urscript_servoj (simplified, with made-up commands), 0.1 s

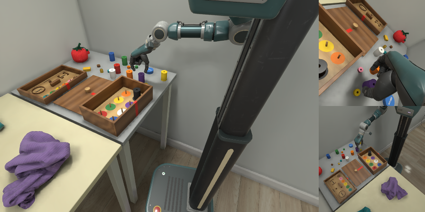R joints -35 21 15 116 25 -47 1, 313 -316 107, 0 1 -100, 100 -8 -1, 29, tips 15 16 124, 15 77 126, 6 43 74, -10 41 65, -22 40 58. Torso joints 903. Base. Camera 86 416 550, 12 -73 -67, -98 -18 3
servoj([-0.6157, 0.3659, 0.2660, 2.0202, 0.4427, -0.8284, 0.0194])
rq_move(177)
set_thumb([0.015, 0.016, 0.124])
set_index([0.015, 0.077, 0.126])
set_middle([0.006, 0.043, 0.074])
set_ring([-0.010, 0.041, 0.065])
set_little([-0.022, 0.040, 0.058])
set_torso([0.903])
set_base([0.000, 0.000, 0.0000])

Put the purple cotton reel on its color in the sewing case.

servoj([-0.5840, 0.3941, 0.3033, 1.9081, 0.4810, -0.7779, 0.0173])
set_thumb([0.015, 0.017, 0.124])
set_ring([-0.010, 0.040, 0.066])
set_little([-0.021, 0.040, 0.059])
set_base([0.000, 0.000, -0.0004])
